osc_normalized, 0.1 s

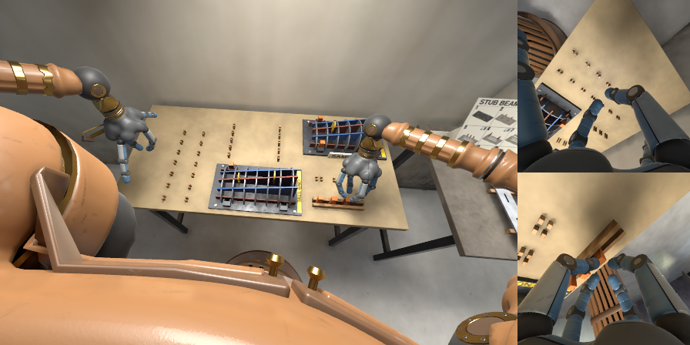R 509 -238 95, -44 -10 -89, -87 -19 45, 29, tips 0 -24 179, 24 0 178, 0 24 178, -25 0 179. L 408 570 216, 0 0 -100, -21 98 0, 13, tips 0 17 179, 146 0 158, 0 -16 178, -146 0 157. Base. Head 17 62. Camera 98 21 868, 45 14 -88, 29 -96 0

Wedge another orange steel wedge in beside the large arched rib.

[0.000, 0.002, -0.017, 0.000, 0.000, 0.000, 0.71, 0.000, 0.000, 0.000, 0.000, 0.000, 0.000, 0.000, 0.000, 0.000, 0.000, 0.000, 0.000, 0.000, 0.000, 0.000, 0.000, 0.000, 0.000, 0.86, 0.000, 0.000, 0.000, 0.000, 0.000, 0.000, 0.000, 0.000, 0.000, 0.000, 0.000, 0.000, 0.000, 0.000, 0.000, 0.000, 0.000]
